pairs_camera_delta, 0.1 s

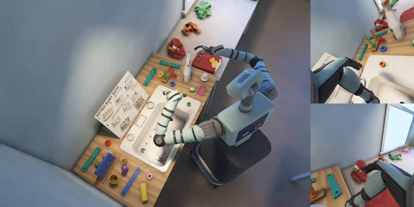R 333 -403 1711, -66 42 63, -12 -88 46, 81, tips 13 -9 103, 18 88 104, 3 89 105. L 99 -35 1531, 8 47 88, 51 74 -44, 81, tips 13 10 103, 18 -89 104, 3 -90 105. Base. Camera 1597, -8 -47 -88

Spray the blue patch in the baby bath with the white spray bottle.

R: position x=-8 y=+25 z=-32 rotation rx=+0.4 ry=-2.2 rz=+8.4 thumb thumb_x=+0 thumb_y=+0 thumb_z=+0 middle middle_x=+0 middle_y=+0 middle_z=+0 | L: position x=+0 y=+0 z=+0
